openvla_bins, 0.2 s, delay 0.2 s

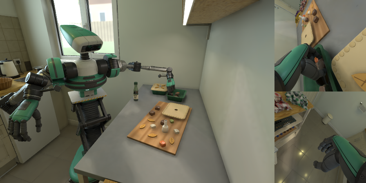R -423 171 562, 0 93 36, -10 36 -93, 40, tips 15 19 124, 21 74 125, 4 74 126, -12 75 122, -27 77 109. L 317 19 1308, 28 93 26, 34 -34 87, 19, tips 15 -23 124, 15 -69 126, 6 -45 65, -10 -42 57, -22 -41 52. Base. Camera 540, 0 -93 -36

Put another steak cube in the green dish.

128 128 128 128 128 128 106 128 128 128 128 128 128 128 128 128 128 128 128 128 128 128 128 128 128 128 128 128 48 128 133 128 127 122 129 128 128 128 128 128 128 128 128 128 128 128 128
